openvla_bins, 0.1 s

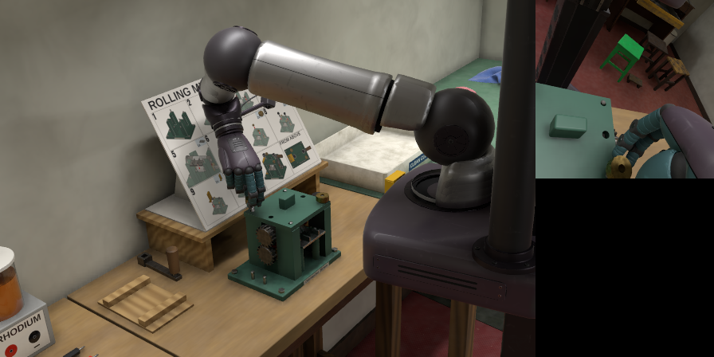R -33 41 1413, 9 91 42, 36 36 -86, 18, tips 15 29 124, 23 62 125, 6 61 125, -10 43 56, -22 42 51. Camera 798, -6 -91 -42

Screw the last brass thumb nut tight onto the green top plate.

128 128 128 128 128 128 8 128 128 128 128 128 128 128 128 128 128 128 128 128 128 128
